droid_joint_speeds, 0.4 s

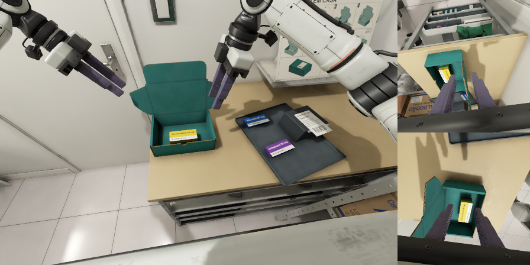R joints 81 31 -63 85 90 -100 -38, 516 -115 1035, -1 26 -96, -100 -1 1, 49. L joints 81 33 -58 55 99 -96 -67, 597 189 1051, -1 -55 -84, 100 0 -1, 36. Torso joints 390. Base. Head -8 52. Camera 144 -11 1352, 61 -9 -79, -14 -99 0

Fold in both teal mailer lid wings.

[0.04, 0.10, 0.21, -0.93, 0.31, 0.04, -0.96, 0.66, 0.00, 0.00, 0.00, 0.00, 0.00, 0.00, 0.00, 0.72, -0.001, 0.000, 0.000, 0.000, 0.00, 0.00]
